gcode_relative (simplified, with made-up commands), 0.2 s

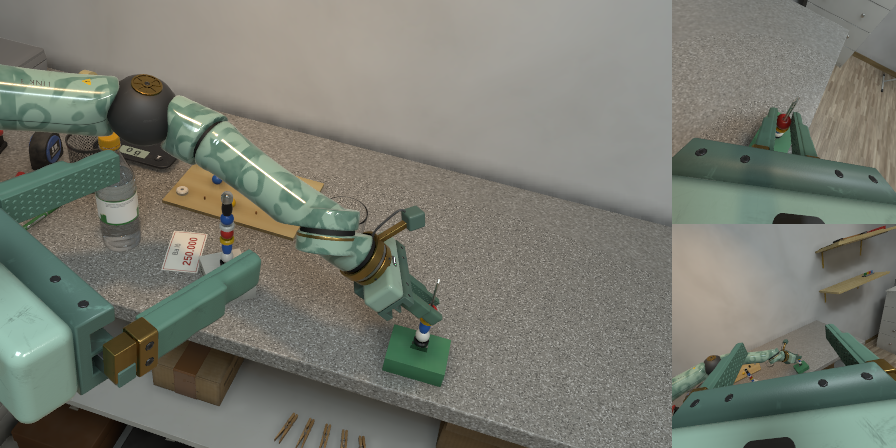R 373 -216 1447, 80 60 -7, 60 -80 -3, 110. L 727 58 1019, 75 -16 -64, -21 -98 0, 19. Base. Camera 375 -514 1699, 25 73 -64, 97 -23 11

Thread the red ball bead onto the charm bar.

T2 G91 G1 X0.0 Y0.0 Z0.0 A0.0 B0.0 C0.0 S30.3
